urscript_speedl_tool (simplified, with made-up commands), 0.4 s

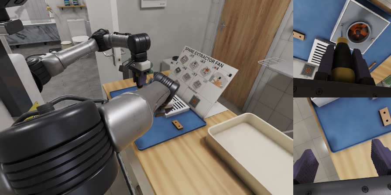R 29 394 480, -12 86 49, 97 0 23, 94. L -31 367 664, 0 100 -1, -65 0 76, 29. Base. Camera 598, 0 57 82, 100 -1 0

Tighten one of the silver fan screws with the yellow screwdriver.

right: speedl(in_tool([0.000, 0.000, 0.000, 0.00, 0.00, 0.00]), a=5)
right: rq_move(1)
left: speedl(in_tool([0.004, 0.001, 0.005, 0.00, -0.01, 0.50]), a=5)
left: rq_move(253)
set_base([0.000, 0.000, 0.000])
